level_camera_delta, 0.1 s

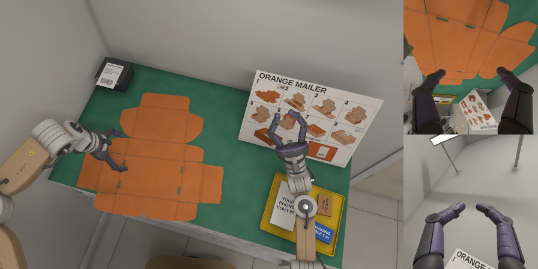R 229 723 380, -31 -74 59, 94 -32 10, 20, tips 0 -18 146, 0 18 146. L -264 934 357, 37 91 17, -19 -10 98, 101, tips 0 59 146, 0 -59 147. Base. Camera 1896, 0 91 41, 100 0 0

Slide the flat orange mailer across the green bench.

R457546511480486493500i500500501 L494510507498487497501t500501500i500500499 B500500500
